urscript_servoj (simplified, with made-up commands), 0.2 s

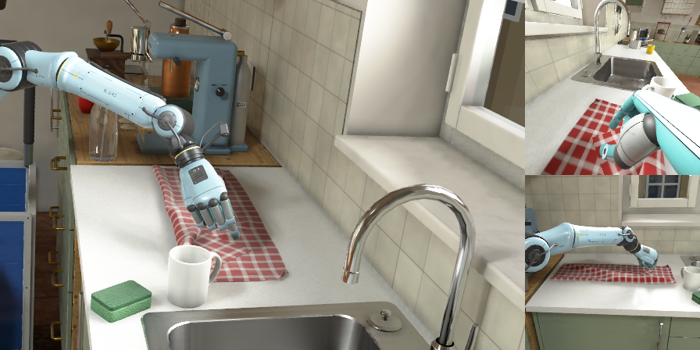R joints -50 24 20 58 -24 37 77, 847 696 57, 2 48 -87, 100 -5 0, 18, tips 18 31 148, 18 81 149, 8 52 89, -12 48 79, -25 46 71. Camera 2249 284 711, -89 30 -34, 28 95 11
servoj([-0.8755, 0.4224, 0.3422, 1.0073, -0.4183, 0.6418, 1.3502])
rq_move(216)
set_thumb([0.018, 0.031, 0.148])
set_index([0.018, 0.081, 0.149])
set_middle([0.008, 0.052, 0.089])
set_ring([-0.012, 0.048, 0.079])
set_little([-0.025, 0.046, 0.071])

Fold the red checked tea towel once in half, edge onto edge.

servoj([-0.8749, 0.4270, 0.3487, 1.0007, -0.4446, 0.6367, 1.4039])
rq_move(215)
set_ring([-0.012, 0.048, 0.078])
